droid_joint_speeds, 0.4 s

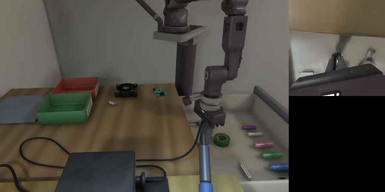R joints -56 79 -2 93 15 9 75, 373 286 667, 0 0 -100, -56 -83 0, 10. Camera 951 466 1163, -69 -54 -48, -60 80 -3

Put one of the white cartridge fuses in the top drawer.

[0.00, 0.10, 0.01, -0.08, 0.00, -0.02, 0.00, 1.00]
